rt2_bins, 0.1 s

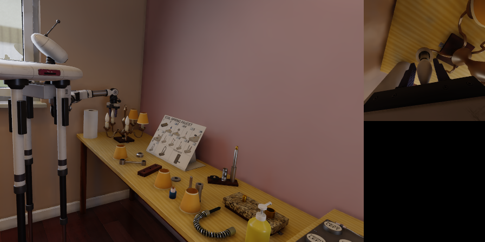R 873 47 204, 1 1 -100, 17 -99 0, 45. Base. Camera -954 -1341 637, 92 35 -19, 37 -92 9

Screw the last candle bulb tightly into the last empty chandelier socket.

0 128 128 138 128 128 128 151 128 128 128
